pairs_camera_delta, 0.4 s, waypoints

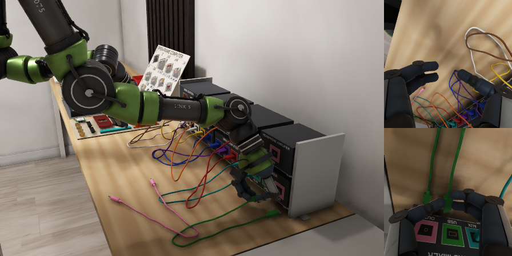R 161 188 902, 5 91 40, -73 -24 64, 8, tips 0 -13 127, 12 11 130, -12 12 131. L -213 -11 1175, 3 94 34, 58 -29 76, 32, tips 0 25 130, 12 -24 131, -12 -24 131. Base. Camera 1305, 0 -93 -36

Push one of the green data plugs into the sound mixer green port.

R: position x=-79 y=-64 z=-27 rotation rx=+2.3 ry=+2.2 rz=+2.3 grip=-8 thumb thumb_x=+0 thumb_y=+11 thumb_z=-6 index index_x=+0 index_y=-9 index_z=-5 middle middle_x=+0 middle_y=-10 middle_z=-6 | L: position x=-1 y=+0 z=+0 grip=+1 thumb thumb_x=+0 thumb_y=+0 thumb_z=+0 index index_x=+0 index_y=+0 index_z=+0 middle middle_x=+0 middle_y=+0 middle_z=+0 | base forward=+0 left=+0 turn_left=+0.0
